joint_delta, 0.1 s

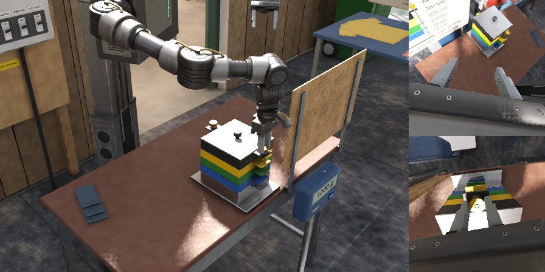R joints 81 22 -87 60 -85 -8 144, 624 -248 226, 1 -1 -100, -28 -96 1, 29. L joints 108 62 -95 122 -49 19 89, 488 210 479, 20 -67 -71, -96 -28 0, 71. Torso joints 908. Base. Camera 852 -1424 1049, -29 78 -55, 93 36 1

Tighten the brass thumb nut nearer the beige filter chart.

R500500500501500500501495 L500501500501500500500500 B500500500
